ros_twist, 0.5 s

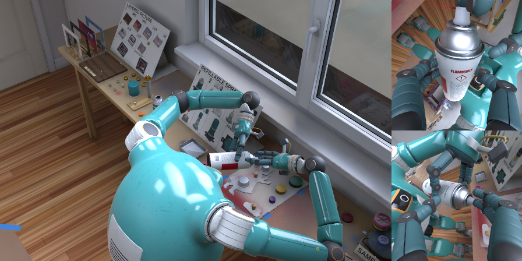R 363 -1 302, -29 89 -35, 90 12 -43, 60, tips 0 -39 145, 12 38 146, -12 39 147. L 315 56 281, -70 -44 -55, -26 -56 78, 59, tips 0 38 145, 12 -37 147, -12 -38 147. Base. Camera -557 -831 1562, 45 58 -68, 78 -62 -1

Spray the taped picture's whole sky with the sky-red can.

right_twist: {linear: {x: 0.039, y: -0.049, z: -0.008}, angular: {x: -0.14, y: 0.07, z: 0.00}}
right_gripper: {position: 0.045}
right_thumb: {thumb_x: 0.000, thumb_y: 0.000, thumb_z: 0.000}
right_index: {index_x: 0.000, index_y: 0.000, index_z: 0.000}
right_middle: {middle_x: 0.000, middle_y: -0.001, middle_z: -0.002}
left_twist: {linear: {x: 0.038, y: -0.054, z: -0.014}, angular: {x: -0.14, y: 0.06, z: 0.00}}
left_gripper: {position: 0.044}
left_thumb: {thumb_x: 0.000, thumb_y: 0.000, thumb_z: 0.000}
left_index: {index_x: 0.000, index_y: 0.000, index_z: 0.000}
left_middle: {middle_x: 0.000, middle_y: 0.000, middle_z: 0.000}
cmd_vel: {linear: {x: 0.000, y: 0.000}, angular: {z: 0.000}}
